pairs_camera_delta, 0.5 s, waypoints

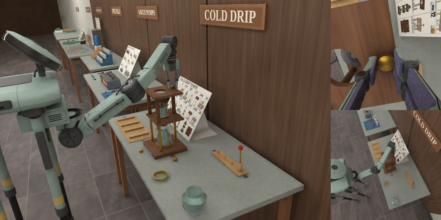R 41 -145 1577, 8 90 44, 98 -16 15, 25. Base. Camera 854, -7 -92 -38

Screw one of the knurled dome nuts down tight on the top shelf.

position x=+1 y=+0 z=+0 rotation rx=+4.2 ry=+50.3 rz=+24.7 grip=-11 | base forward=+0 left=+0 turn_left=+0.0
